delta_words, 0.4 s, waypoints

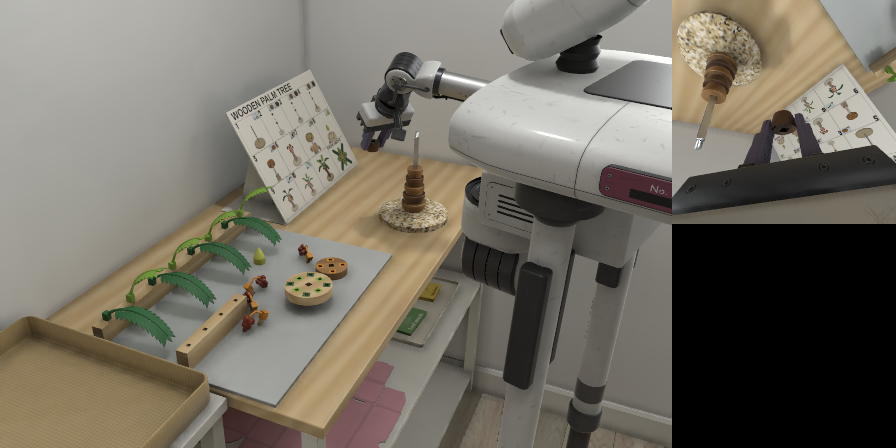R 79 559 1470, -24 84 48, -90 0 -44, 31. Base. Camera 774, 0 46 89, 100 1 0

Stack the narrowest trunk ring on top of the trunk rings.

R right 106 up 55 away 46 cw 4 close 30
